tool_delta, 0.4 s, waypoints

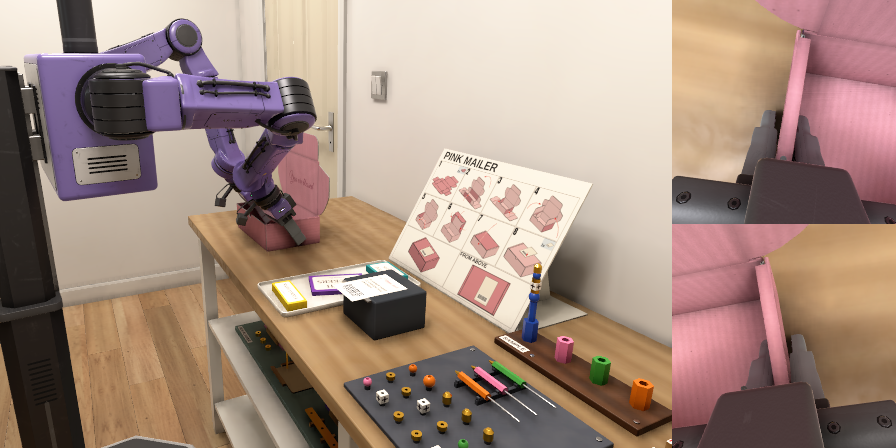R -100 449 1318, 50 84 21, 46 -5 -89, 16. L -208 451 1519, 42 85 32, 47 9 -88, 17. Base. Camera 474, 0 30 95, 100 0 0

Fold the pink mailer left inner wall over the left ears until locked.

R499500503500501500499 L502501500496503498499 B500500500
